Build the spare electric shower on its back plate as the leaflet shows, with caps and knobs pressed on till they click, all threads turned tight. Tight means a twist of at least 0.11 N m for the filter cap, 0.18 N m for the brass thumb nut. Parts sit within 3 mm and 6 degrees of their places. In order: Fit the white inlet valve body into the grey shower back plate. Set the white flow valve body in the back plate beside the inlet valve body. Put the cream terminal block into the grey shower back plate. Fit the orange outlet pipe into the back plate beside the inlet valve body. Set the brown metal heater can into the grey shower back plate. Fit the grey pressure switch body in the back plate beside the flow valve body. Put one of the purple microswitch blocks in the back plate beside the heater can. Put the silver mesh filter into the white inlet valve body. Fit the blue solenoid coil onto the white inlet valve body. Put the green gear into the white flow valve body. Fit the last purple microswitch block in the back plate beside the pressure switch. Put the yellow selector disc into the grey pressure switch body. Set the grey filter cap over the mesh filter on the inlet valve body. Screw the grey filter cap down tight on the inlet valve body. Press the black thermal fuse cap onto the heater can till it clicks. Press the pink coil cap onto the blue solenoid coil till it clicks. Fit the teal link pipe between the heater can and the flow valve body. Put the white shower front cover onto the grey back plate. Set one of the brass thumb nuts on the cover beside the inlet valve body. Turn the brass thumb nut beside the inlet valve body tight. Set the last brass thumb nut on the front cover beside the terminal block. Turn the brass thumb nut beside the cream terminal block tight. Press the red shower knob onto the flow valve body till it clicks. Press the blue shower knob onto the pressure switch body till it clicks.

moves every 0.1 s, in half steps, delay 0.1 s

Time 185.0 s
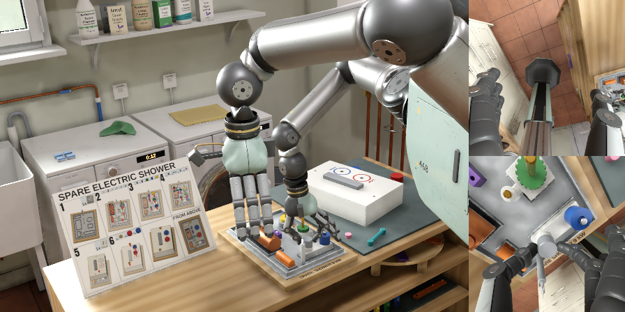C523 R537708581515599496597485482024t500479644i523586641m500521646r477586641e575594617 L498618465500600500484500599126t500576645i523426647m500426647r477426647e549530408

R504502499500618500500
R504502499500616500500
R506502500500616500500t500506498i500499500m500490497r500499500
R506502498500618500500t500499500i500502499m500499500r500502499
R504502499500592500500m500501500
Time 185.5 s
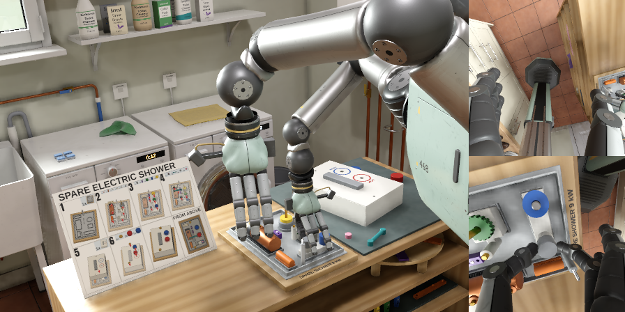C523 R537708581505599486529485406025t500479644i523580644m500521646r477580644e583589618 L498618465500600500484500599126t500576645i523426647m500426647r477426647e549530408

R504502499500546500500t500499500
Rt500499500m500501500
R501498497t500498500
Rt500497500m500502500
hold
Rt500497500i500506497r500506497
